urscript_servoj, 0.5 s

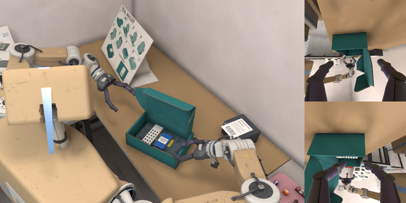R joints 98 43 -108 91 -33 39 -32, 428 -121 100, -9 78 -61, -99 -12 0, 46, tips 0 -32 146, 0 31 147. L joints 100 58 -112 90 -23 47 -27, 456 208 136, 9 -88 -47, 99 10 0, 112, tips 0 65 146, 0 -64 147. Torso joints 420. Base. Camera -194 -481 1019, 56 46 -68, 65 -76 3
servoj([1.7162, 0.7537, -1.8910, 1.5941, -0.5802, 0.6845, -0.5593]) # right
rq_move(162) # right
set_thumb([0.000, -0.032, 0.146]) # right
set_index([0.000, 0.031, 0.147]) # right
servoj([1.7407, 1.0196, -1.9482, 1.5763, -0.3970, 0.8180, -0.4799]) # left
rq_move(29) # left
set_thumb([0.000, 0.065, 0.146]) # left
set_index([0.000, -0.064, 0.147]) # left
set_torso([0.420])
set_base([0.000, 0.000, 0.0000])

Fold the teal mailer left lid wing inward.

servoj([1.7101, 0.6724, -1.9331, 1.4298, -0.5865, 0.8039, -0.6508]) # right
set_thumb([0.000, -0.031, 0.146]) # right
servoj([1.7399, 1.0198, -1.9483, 1.5765, -0.3965, 0.8178, -0.4805]) # left
set_base([0.000, 0.000, 0.0002])
